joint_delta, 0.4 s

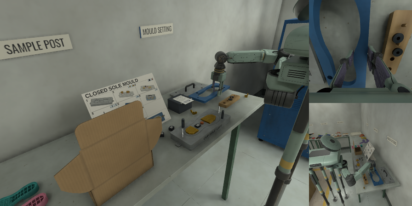R joints 79 105 -79 122 -73 89 132, 617 -101 52, 4 1 -100, -100 -5 -4, 36. Torso joints 559. Base. Camera 26 880 531, 73 -53 -44, -62 -78 -9

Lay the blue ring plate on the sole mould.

R516496533505513516409488 B500500500
